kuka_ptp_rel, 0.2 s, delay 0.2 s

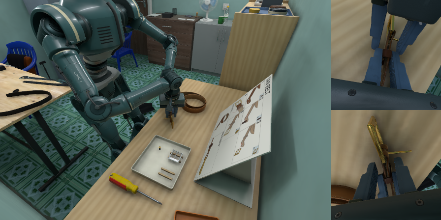R joints 44 21 -57 91 -125 96 118, 437 -69 35, -7 13 -99, -89 -45 0, 28. L joints 50 32 -90 102 -149 26 25, 426 -45 31, 36 -71 -60, -89 -45 0, 13. Torso joints 435. Base. Camera 650 -655 568, -30 72 -63, 92 38 -1

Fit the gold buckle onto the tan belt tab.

R: PTP_REL {A1 -0.19, A2 0.91, A3 0.24, A4 -0.39, A5 0.24, A6 -0.59, A7 -1.12}
L: GRIP(9.9)
